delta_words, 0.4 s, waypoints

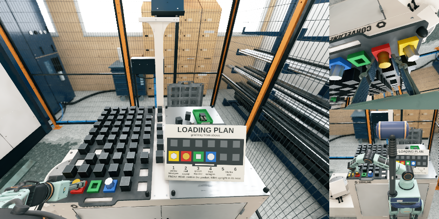R -434 655 342, -2 82 58, -100 -1 -3, 46. Base. Camera 705, 0 54 84, 100 0 0

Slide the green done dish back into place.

R up 15 tipaway 0 B500500500
